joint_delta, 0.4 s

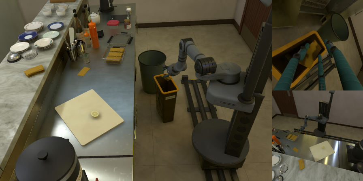R joints -29 84 86 86 150 43 -98, 565 -345 510, 55 -44 -71, 56 -44 71, 63. Torso joints 582. Base. Camera 95 1291 1807, 32 -68 -66, -92 -38 -5

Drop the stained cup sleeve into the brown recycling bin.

R513489519479506498500495 B500500500
